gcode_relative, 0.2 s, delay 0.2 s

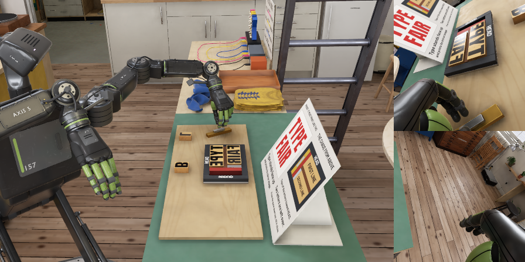R 423 29 265, 0 0 -100, 100 0 0, 96, tips 15 -12 123, 21 106 124, 4 106 125, -13 107 122, -28 104 102. L 109 713 61, 0 -1 -100, -97 24 0, 13, tips 15 -33 124, 24 -61 125, 6 -61 125, -10 -41 66, -21 -39 60. Base. Camera 1197 -317 828, -68 56 -47, 65 76 -3

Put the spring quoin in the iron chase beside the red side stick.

T1 G91 G1 X0.2 Y-0.4 Z0.0
T2 G91 G1 X0.0 Y-0.2 Z-4.8 A0.0 B0.0 C0.0 S12.7
